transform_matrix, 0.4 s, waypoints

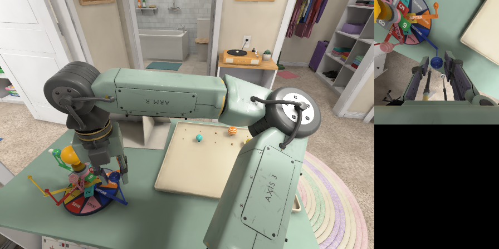R 524 159 162, 4 2 -100, 25 -97 -1, 36. Base. Camera 242 -6 531, 79 -6 -61, -7 -100 0
matrix: 0.967 0.253 0.035 0.524 0.252 -0.967 0.021 0.159 0.039 -0.011 -0.999 0.162; gripper: 0.036
base: 0.000 0.000 0.000

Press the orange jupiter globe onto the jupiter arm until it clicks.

matrix: 0.967 0.253 0.035 0.524 0.252 -0.968 0.021 0.158 0.039 -0.011 -0.999 0.173
